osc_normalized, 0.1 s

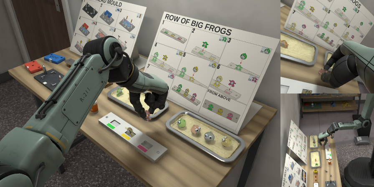R 565 203 83, 0 0 -100, 99 -15 0, 2, tips 19 41 148, 22 70 150, 8 54 76, -14 51 67. Camera 197 -237 551, 50 65 -57, 77 -63 -3

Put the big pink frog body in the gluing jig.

[-0.074, -0.078, -0.018, -0.001, 0.000, 0.145, 1.00, 0.000, 0.000, 0.000, 0.000, 0.000, 0.000, 0.000, 0.000, 0.000, 0.000, 0.000, 0.000]
